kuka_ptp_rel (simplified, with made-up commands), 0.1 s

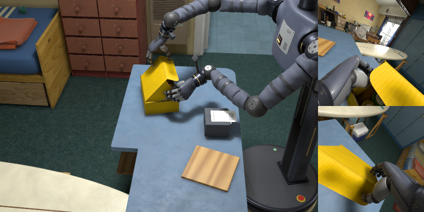R joints 80 36 -78 77 65 -77 42, 648 -201 180, -24 0 -97, 97 -1 -24, 70, tips 14 4 124, 21 90 125, 4 89 126, -12 90 121, -28 92 108. L joints 43 3 -70 80 -30 -87 155, 645 -17 118, 84 -30 -46, -37 -93 -7, 0, tips 15 -41 124, 21 -54 126, 5 -53 125, -12 -44 119, -27 -50 110. Torso joints 750. Base. Camera 879 1428 1236, -10 -77 -63, -99 15 -2

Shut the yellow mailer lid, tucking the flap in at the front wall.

R: PTP_REL {A1 0.00, A2 -0.24, A3 -0.05, A4 -0.21, A5 -0.07, A6 0.02, A7 0.05}
R: GRIP(70.0)
L: PTP_REL {A1 -0.16, A2 0.20, A3 -0.01, A4 0.36, A5 -0.08, A6 -0.11, A7 0.02}
L: SET_thumb({thumb_x -2.0, thumb_y 20.0, thumb_z 11.0})
L: SET_index({index_x 1.0, index_y -16.0, index_z 9.0})
L: SET_middle({middle_x 0.0, middle_y -3.0, middle_z 1.0})
